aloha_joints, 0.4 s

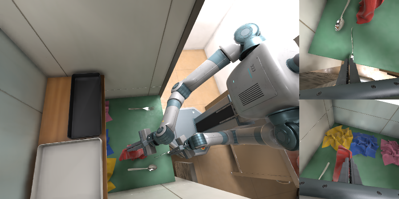R joints 40 -13 -52 79 -6 -85 46, 697 180 967, 66 9 -75, 15 -99 1, 4. L joints -13 -7 -4 130 -16 -94 16, 420 228 826, 38 14 -91, 34 -94 0, 4. Torso joints 847. Base. Camera 697 257 1850, -16 -38 -91, -98 13 12
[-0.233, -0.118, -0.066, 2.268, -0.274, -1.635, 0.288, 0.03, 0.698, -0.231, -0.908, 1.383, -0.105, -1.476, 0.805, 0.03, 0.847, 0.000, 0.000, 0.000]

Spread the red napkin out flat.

[-0.186, -0.087, -0.054, 2.231, -0.224, -1.628, 0.253, 0.01, 0.647, -0.199, -0.941, 1.557, -0.209, -1.572, 0.857, 0.04, 0.847, 0.000, 0.000, 0.000]
